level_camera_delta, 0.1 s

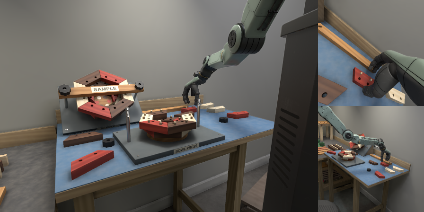R 198 215 1080, 0 100 0, -53 0 85, 57, tips 19 18 148, 31 94 150, 9 94 150, -13 49 80. Base. Camera 281, 0 22 98, 100 1 0

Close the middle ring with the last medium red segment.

R501508498500499500499t500499500i501501501m500500500r500500500
